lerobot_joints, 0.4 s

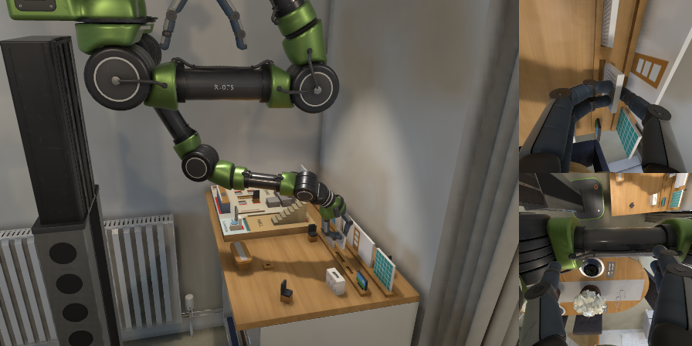R joints 5 80 131 3 109 -3, 243 -240 1590, 0 0 -100, 100 0 0, 126, tips 0 -75 146, 12 74 147, -12 74 147. L joints -22 23 64 -31 -38 -141, 693 24 942, 26 0 -97, 97 1 26, 3, tips 0 22 146, 12 1 136, -12 1 136. Torso joints 785. Base. Camera 169 -1037 1636, 21 90 -37, 97 -23 1
{"right_j1.pos": 4.6, "right_j2.pos": 80.4, "right_j3.pos": 131.2, "right_j4.pos": 3.1, "right_j5.pos": 108.5, "right_j6.pos": -2.5, "right_grip.pos": 100, "right_thumb_x.pos": 0.0, "right_thumb_y.pos": -74.8, "right_thumb_z.pos": 145.6, "right_index_x.pos": 11.5, "right_index_y.pos": 73.6, "right_index_z.pos": 146.7, "right_middle_x.pos": -11.5, "right_middle_y.pos": 73.6, "right_middle_z.pos": 146.7, "left_j1.pos": -22.1, "left_j2.pos": 23.2, "left_j3.pos": 63.8, "left_j4.pos": -30.6, "left_j5.pos": -38.1, "left_j6.pos": -141.3, "left_grip.pos": 3, "left_thumb_x.pos": 0.0, "left_thumb_y.pos": 21.5, "left_thumb_z.pos": 146.1, "left_index_x.pos": 11.5, "left_index_y.pos": 1.1, "left_index_z.pos": 135.9, "left_middle_x.pos": -11.5, "left_middle_y.pos": 1.2, "left_middle_z.pos": 136.0, "t1.pos": 785.3, "forward.pos": 0.0, "left.pos": 0.0, "turn_left.pos": 0.0}

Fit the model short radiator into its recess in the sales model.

{"right_j1.pos": 4.5, "right_j2.pos": 80.4, "right_j3.pos": 131.1, "right_j4.pos": 3.1, "right_j5.pos": 108.6, "right_j6.pos": -2.5, "right_grip.pos": 100, "right_thumb_x.pos": 0.0, "right_thumb_y.pos": -74.8, "right_thumb_z.pos": 145.6, "right_index_x.pos": 11.5, "right_index_y.pos": 73.6, "right_index_z.pos": 146.8, "right_middle_x.pos": -11.5, "right_middle_y.pos": 73.6, "right_middle_z.pos": 146.8, "left_j1.pos": -17.4, "left_j2.pos": 14.8, "left_j3.pos": 86.2, "left_j4.pos": -30.7, "left_j5.pos": -53.4, "left_j6.pos": -142.3, "left_grip.pos": 0, "left_thumb_x.pos": 0.0, "left_thumb_y.pos": 9.2, "left_thumb_z.pos": 143.0, "left_index_x.pos": 11.5, "left_index_y.pos": 9.1, "left_index_z.pos": 132.1, "left_middle_x.pos": -11.5, "left_middle_y.pos": 6.7, "left_middle_z.pos": 133.7, "t1.pos": 785.2, "forward.pos": 0.0, "left.pos": 0.1, "turn_left.pos": 0.0}
